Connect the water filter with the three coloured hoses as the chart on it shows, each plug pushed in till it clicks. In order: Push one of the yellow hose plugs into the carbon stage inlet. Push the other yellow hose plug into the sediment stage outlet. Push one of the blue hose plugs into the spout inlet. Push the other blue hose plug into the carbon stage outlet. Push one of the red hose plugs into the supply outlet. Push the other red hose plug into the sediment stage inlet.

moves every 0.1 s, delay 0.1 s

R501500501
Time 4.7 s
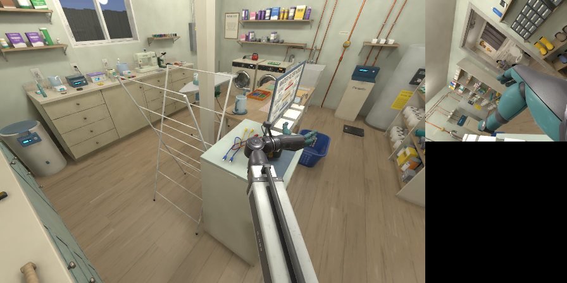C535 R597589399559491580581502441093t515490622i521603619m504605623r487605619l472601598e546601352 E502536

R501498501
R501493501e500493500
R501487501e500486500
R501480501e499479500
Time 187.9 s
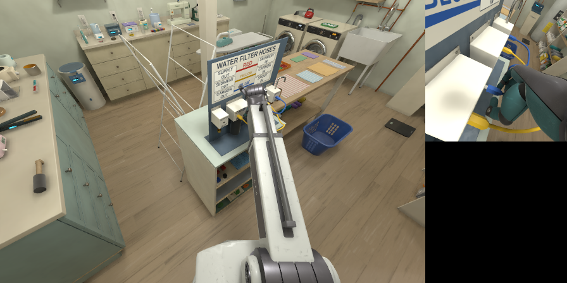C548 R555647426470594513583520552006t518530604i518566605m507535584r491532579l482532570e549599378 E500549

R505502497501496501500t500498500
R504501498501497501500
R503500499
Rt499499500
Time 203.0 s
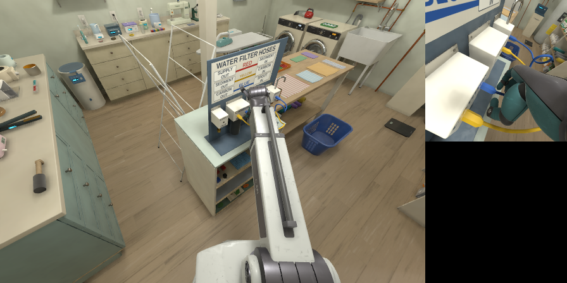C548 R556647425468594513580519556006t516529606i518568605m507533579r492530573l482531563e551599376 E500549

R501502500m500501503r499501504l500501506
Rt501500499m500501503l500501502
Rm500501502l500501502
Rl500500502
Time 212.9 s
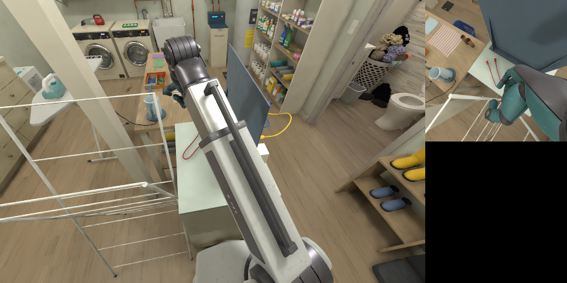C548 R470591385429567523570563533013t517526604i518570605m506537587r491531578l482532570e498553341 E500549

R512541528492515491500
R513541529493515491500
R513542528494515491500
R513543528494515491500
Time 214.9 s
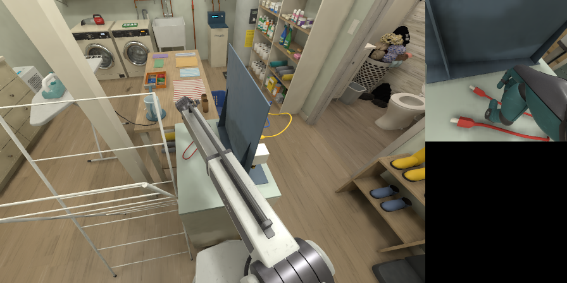C548 R495682429504596527580513442013t517526604i518570605m506537587r491531578l482532570e479628407 E500549

R501504501
hold
hold
hold
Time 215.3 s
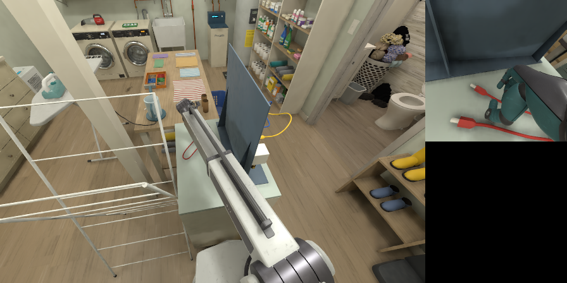C548 R495684430503596527580513442013t517526604i518570605m506537587r491531578l482532570e480630408 E500549

hold
R500500500
hold
R500499500
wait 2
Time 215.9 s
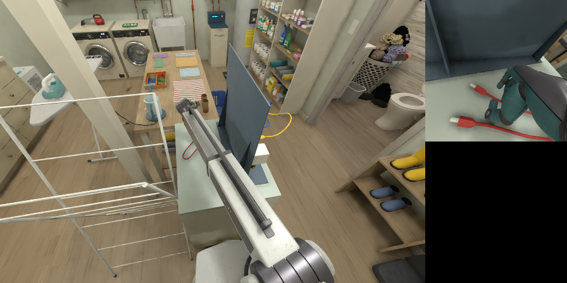C548 R495684430503596527580513442013t517526604i518570605m506537587r491531578l482532570e479630408 E500549

R501500500
R505503502500501500500
R512508506500502500500
R516513509500503500500
R514517509
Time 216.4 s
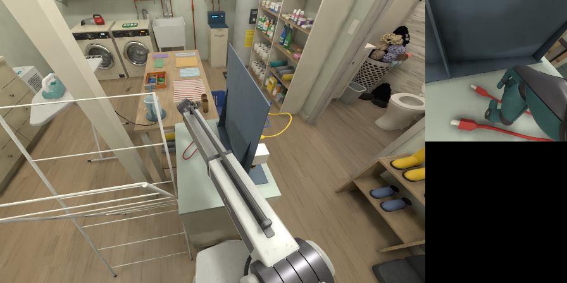C548 R497686431504596527579513441013t517526604i518570605m506537587r491531578l482532570e481632409 E500549

R509520508500501500500
R505522507
R503520506
R502516505
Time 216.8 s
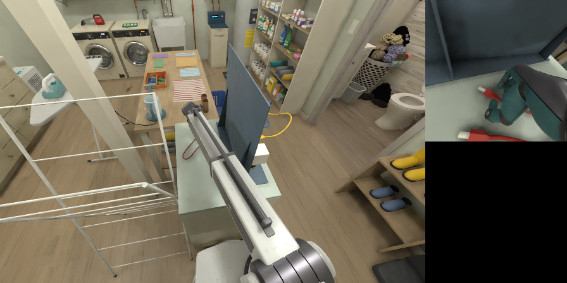C548 R500694434505596527578513439013t517526604i518570605m506537587r491531578l482532570e484639412 E500549

R501511504i499500501
Rt500502500i499499503
R500509504500500501500t500505498i499499502m500499499r500500498
Rt501512495i501493499m501498496r501499496l501500498
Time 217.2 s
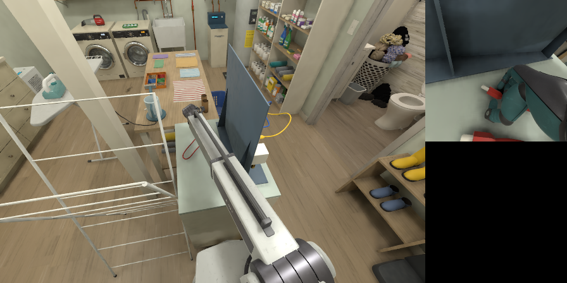C548 R501697435505596526578512439011t518526604i518567602m506537587r491531578l482532570e484642415 E500549

Rt502518492i502488496m501498496l501499496
Rt501513495i501492499m500498496r500499496l502499496
Rt500508499i500497502m500498496r500499496l502500496
Rt500505500i500498503m500499496r500499496l501500496
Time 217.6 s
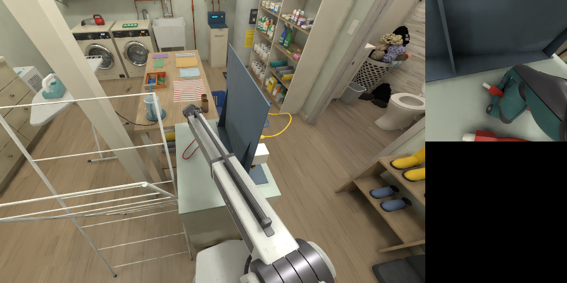C548 R501698435505596526578513439000t518534601i519560599m507534582r492530575l483531566e484642415 E500549

Rt500504500i500499503m500499496r500499496l501499496
Rt501510496i501493499m500499496r500499496l500499496
Rt502518490i503486493m500499496r500499496l500500497
Rt502520487i503483490m500499496r500499496
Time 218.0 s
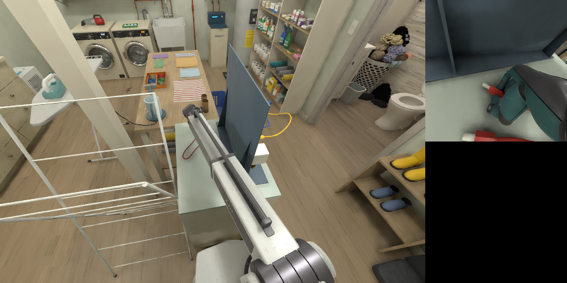C548 R501697436505596527578513439000t518535602i519561600m507533577r492529571l484530561e484642415 E500549

Rt502522486i504481489m500499496r500499496l500501498
Rt502523486m500500497r500500496
Rm500500497
hold
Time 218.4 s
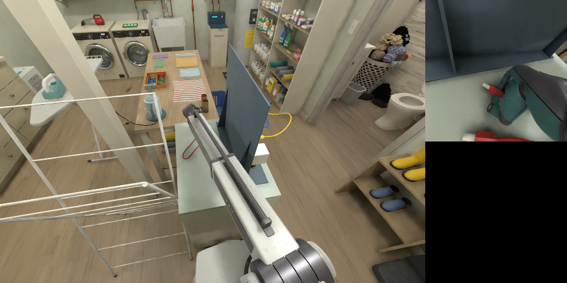C548 R501697436505596527578513439000t518536602i519560600m507532572r492528566l483531557e484642415 E500549

R502501501m500500498r500500497
R502490501
R501477500
R500464499500499500500i504483489r500501498
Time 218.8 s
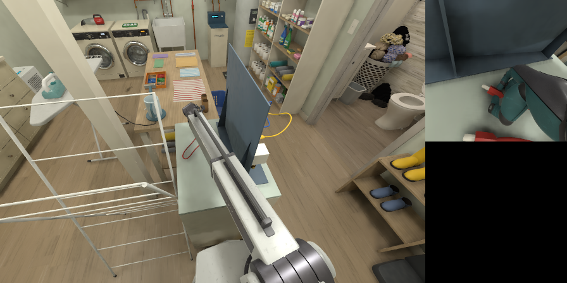C548 R501694435505596526578513439000t517536605i519559601m507532570r492528565l483531557e484640414 E500549

R497456494501495499500t504519486i503487493m500500499r500500497l500500499
R493452488502490499500t504515490i502491496m500500498l500500498
R490451482504486499500t503514490m500500499l500500499
R488455478504484498500t503517487i502488494l501500501
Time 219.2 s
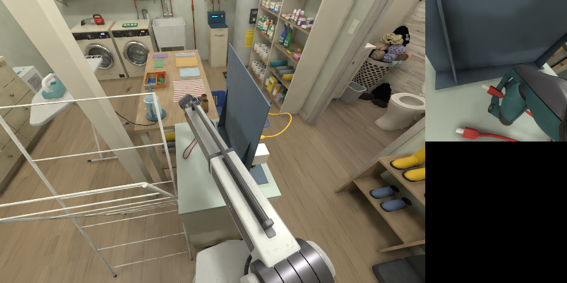C548 R498676432503596529584514447000t517535605i520560602m507532569r492528563l483531555e483626409 E500549

R488460478504482498500t503519486i502486492m500500501r500501500
R488465480504481499500t504521484i501484490
R489467483503481501500t504523482i501482488
R489470486503481502500i504483489r499500499
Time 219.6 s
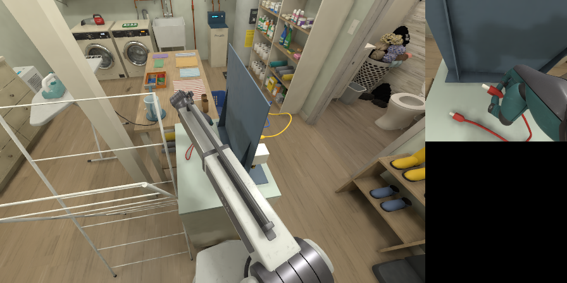C548 R493659423496594534595515472000t518536605i519559601m507532569r493529564l483531556e480611391 E500549

R489472489503481503500t503519486i503486493
R489473492502481504500t503515489i502490495m500500499r499500498
R489474496502481505500t502512491i501493497
R490475499502481506500r500500499
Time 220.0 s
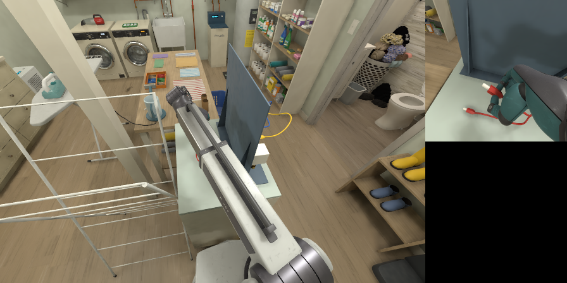C548 R487647419482592534598520499000t518535605i519560602m507532569r492528563l483531556e481601379 E500549

R490474501503482507500t501513491i502491496m500500501
R490473503503482508500
R490471503504483508500
R490469502504483508500t502515490i502488493
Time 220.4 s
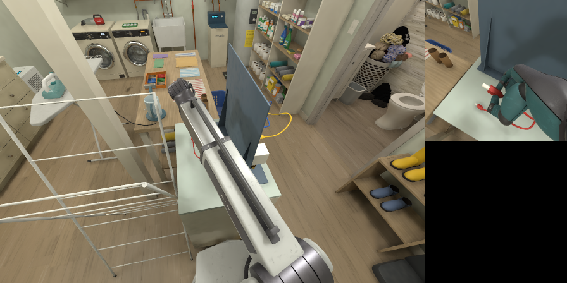C548 R482636419464588530592529526000t518536604i520561603m507532570r492528563l483531556e486591373 E500549

R490467501505482507500t503518488i502485491
R491464499505482507500t503520486i500483489
R491461495506483507500t505522484i500482487
R490459490506483507500t505524482i502481486
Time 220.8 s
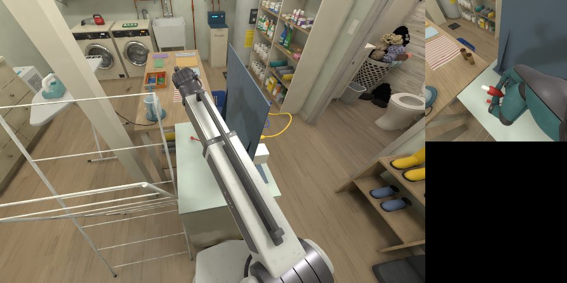C548 R476621419448582525579535550000t516536604i520560602m507532570r492528563l483531556e492580369 E500549

R490458483505483506500
R490457476504483505500i504481487
R491460468503484503500
R492466461501485501500
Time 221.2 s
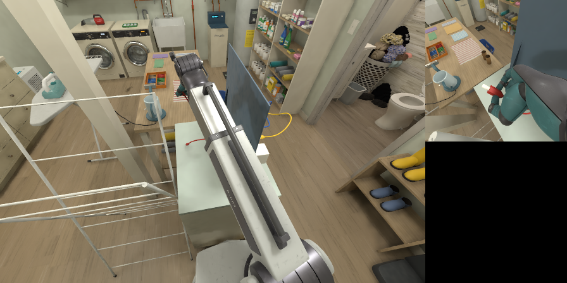C548 R471603410437576516561536570000t517536604i519559602m507532570r492528563l483531556e497568361 E500549

R493472455499486500500
R494478452498488499500
R495483449496489498500
R495486448495489498500
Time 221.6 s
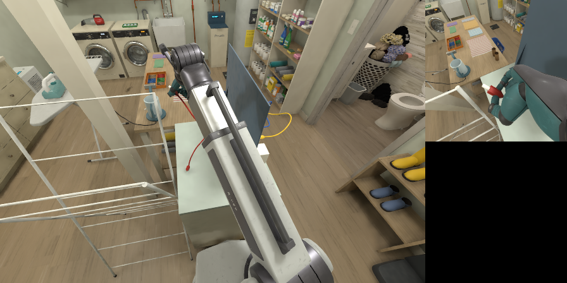C548 R468592390436577504548535580000t517536605i519559602m507532570r492528563l483531556e500558347 E500549

R496489448494490498500
R496492448494490498500
R496494448494490498500
R495494447493490498500
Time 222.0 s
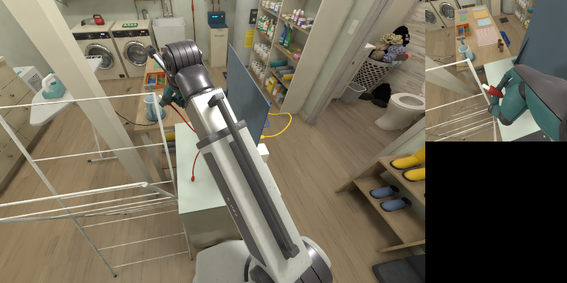C548 R465587367439578490537539584000t517536605i519559602m507532570r492528563l483531556e500553332 E500549

R495495447493489498500
R495496448493489499500
R495496452493489500500
R494496457493490501500t505524480
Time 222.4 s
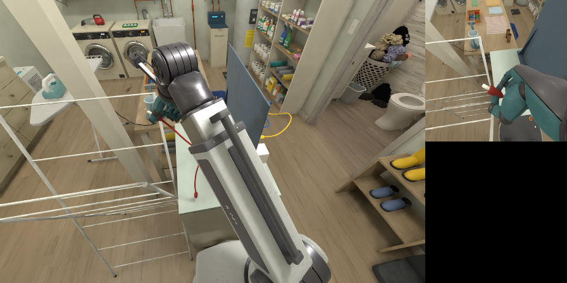C548 R463585344443578475525546585000t517536605i519559602m507532570r492528563l483531556e500551318 E500549

R495497464494491501500
R496498471495492501500
R497499481496494500500
R500500493
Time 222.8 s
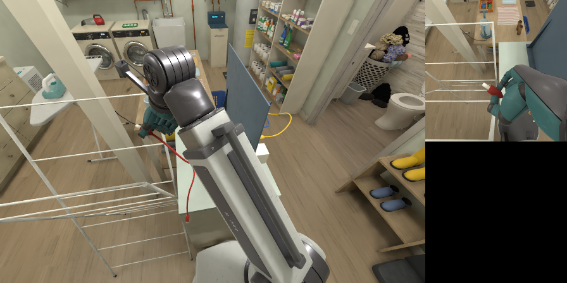C548 R460583329446575463514551585000t519536605i519559602m507532570r492528563l483531556e500550310 E500549

Rt503523482i504483489
Rt503519486i503487493m500500499r500500498
R501500501t502515490i502491496l500500499
Rt501512491i501493497
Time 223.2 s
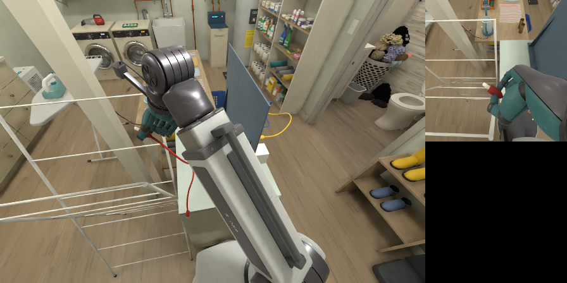C548 R460584328446575462513552584000t519536605i519560602m507532569r492528563l483531556e500549309 E500549

Rl500500501
Rr499500500
hold
Rt502511493i502490495m500501501
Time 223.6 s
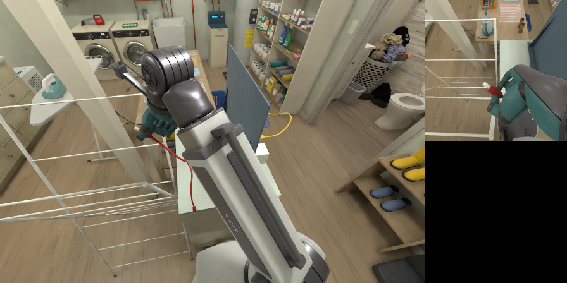C548 R460584327446575461513552584000t518536603i519561603m507532569r492528563l483531556e500549309 E500549

hold
hold
B500495501
B500484502
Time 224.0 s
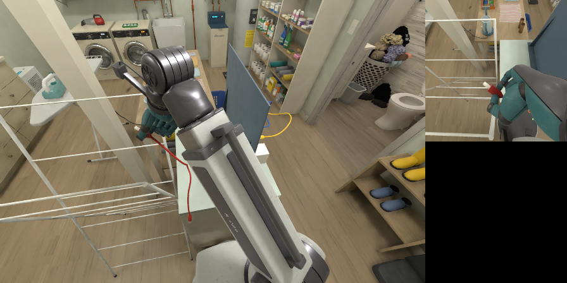C548 R460584327446575461513552584000t519536603i519561603m507533570r492528563l483531556e500549309 E500549

Rt501511494l501500501 B501471505
B502459507
B502449509
B502441510
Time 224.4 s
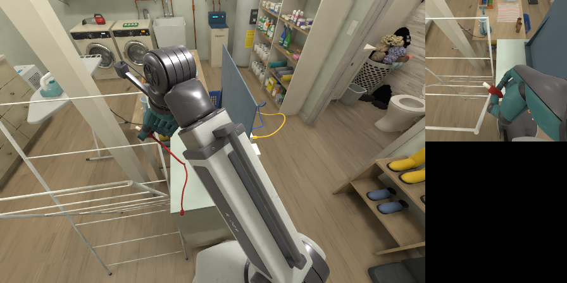C548 R461583327446575461513552584000t518536603i519561603m507533570r492528563l483531556e499549309 E500549

R501499501 B502437511
B502436511
B502439510
B502444509
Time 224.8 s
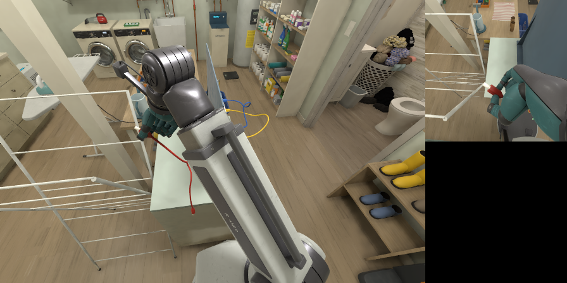C548 R460583327446575461513552584000t518536603i519561603m507533570r492528563l483531556e496549309 E500549

Rt502510495i502490494r500501499 B501451509
B501462507
B501475504
B500488502
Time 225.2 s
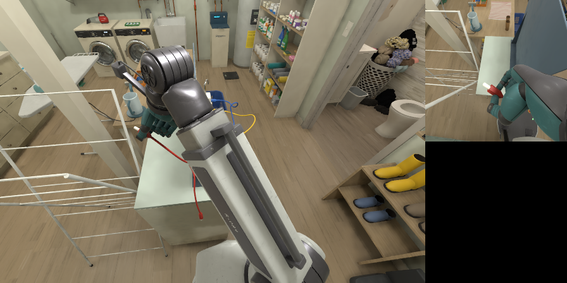C548 R460583327446575462513552584000t518535604i519561603m507533570r492529563l483531556e497550309 E500549

B495493497
B487489488
B477480478
B468473470
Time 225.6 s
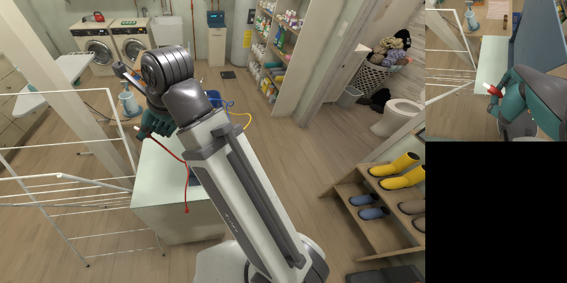C548 R460584327447575461513553584000t518535604i519560602m507533570r492529563l483531556e499549309 E500549

B461467465
B457464461
B455464460
B457466462
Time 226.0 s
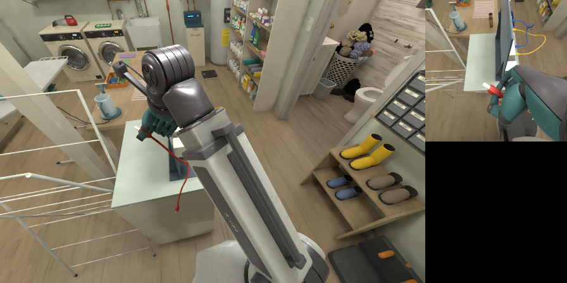C548 R460583327446575461513552584000t519535604i519560602m507533570r492529563l483531556e497549311 E500549

B462468465
B469474472
B478482480
B489490490
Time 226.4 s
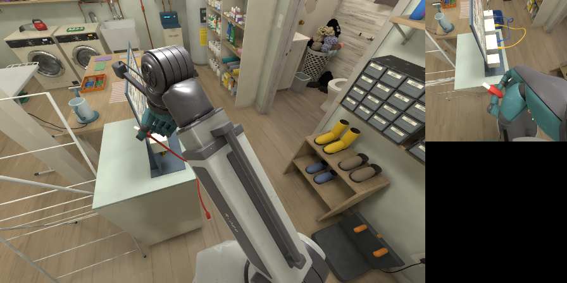C548 R460583328446575461513552584000t519535604i519560602m507533570r492529563l483531556e497550311 E500549

Rt501512494i502490494
hold
Rt501511494i501491495
hold
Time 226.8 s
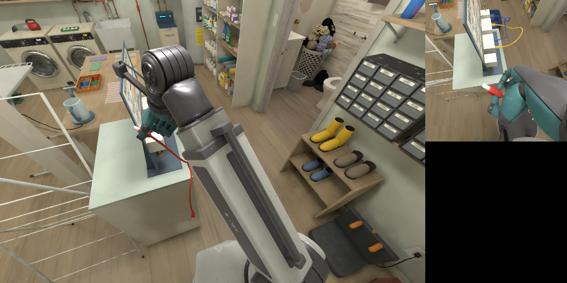C548 R460584328446575461513553584000t518535604i521560602m507533570r492529563l483531556e500549309 E500549

hold
hold
hold
hold
